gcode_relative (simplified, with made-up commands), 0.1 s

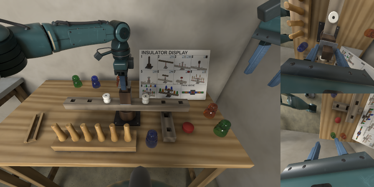R 372 -298 376, 1 1 -100, 94 35 1, 48. L 557 70 221, -1 -1 -100, 100 -1 -1, 53. Base. Head 0 40. Camera 114 0 533, 76 0 -64, 0 -100 0

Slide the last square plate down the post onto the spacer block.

T2 G91 G1 X0.1 Y0.2 Z-5.8 A0.0 B0.0 C0.0 S47.4
